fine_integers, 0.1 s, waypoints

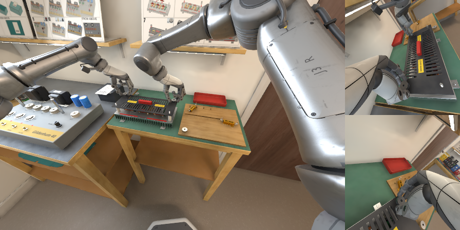R 634 -51 97, 0 1 -100, 19 -98 0, 22, tips 16 33 134, 26 69 136, 7 73 135, -11 43 71. L 719 213 97, 1 0 -100, -19 98 0, 22, tips 16 -33 134, 26 -72 135, 7 -71 136, -11 -44 71. Base. Head -5 41. Camera 141 -4 420, 75 -6 -65, -8 -100 0
63366,-5093,9696,-31219,-3048,-84,2208,1561,3266,13409,2595,6938,13573,689,7251,13494,-1081,4318,7115,71915,21290,9743,-3041,31177,32,2156,1573,-3339,13417,2579,-7176,13531,684,-7053,13571,-1053,-4363,7090,0,0,0,-823,7079

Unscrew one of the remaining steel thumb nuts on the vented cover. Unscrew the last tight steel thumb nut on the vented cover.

63275,-5090,9605,-31411,-1254,-23,1914,1620,3359,13406,2585,7074,13569,690,6835,13511,-1084,4326,7160,71831,21194,9693,-1270,31406,-68,1897,1651,-3556,13417,2572,-7140,13521,698,-6961,13514,-1055,-4376,7149,-5,16,7,-734,7078
